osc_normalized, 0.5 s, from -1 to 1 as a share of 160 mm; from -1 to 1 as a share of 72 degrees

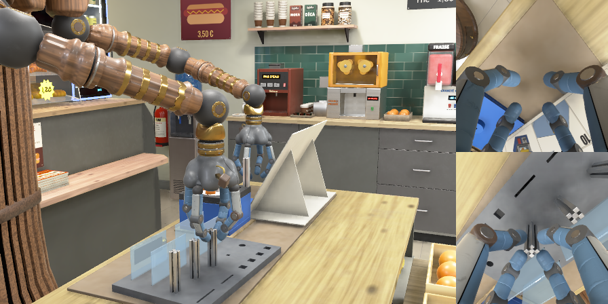R 692 -381 108, 0 0 -100, -94 35 0, 28, tips 0 -24 178, 24 0 178, 0 24 178, -24 0 179. L 721 330 87, 0 0 -100, 27 96 0, 54, tips 0 36 179, 37 0 179, 0 -37 179, -36 0 179. Base. Camera 890 -1460 493, -14 97 -18, 99 14 -1

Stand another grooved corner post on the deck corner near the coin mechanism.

[0.000, 0.000, 0.000, 0.000, 0.000, 0.000, 1.00, 0.000, 0.093, -0.039, -0.127, -0.001, -0.062, 0.000, -0.130, -0.061, 0.132, 0.000, -0.061, 0.000, 0.000, 0.000, 0.000, 0.000, 0.000, 0.45, 0.000, 0.000, 0.000, 0.000, 0.000, 0.000, 0.000, 0.000, 0.000, 0.000, 0.000, 0.000, 0.000, 0.000, 0.000]
